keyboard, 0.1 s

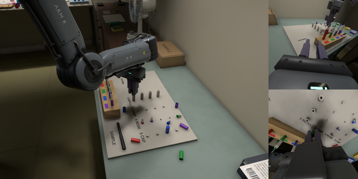R -4 527 695, 0 100 1, 86 0 -52, 13. L -202 533 898, 90 20 -39, -40 0 -92, 26. Base. Camera 1409, 0 60 80, 100 0 0

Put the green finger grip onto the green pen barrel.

R> a15 r11 w7 x5
